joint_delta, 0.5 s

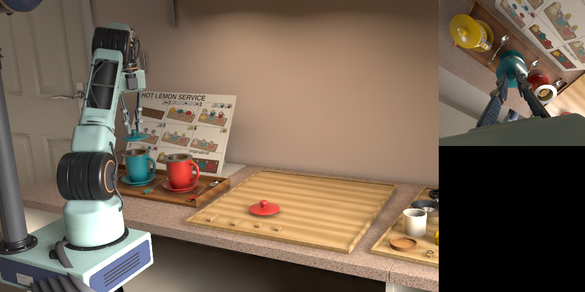R joints -20 39 18 60 -11 84 -18, 550 293 1004, -1 -1 -100, 80 -60 0, 21. Torso joints 259. Base. Camera -829 -866 1411, 82 50 -27, 50 -86 -6

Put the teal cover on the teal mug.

R506505497574498422505498 B500500500
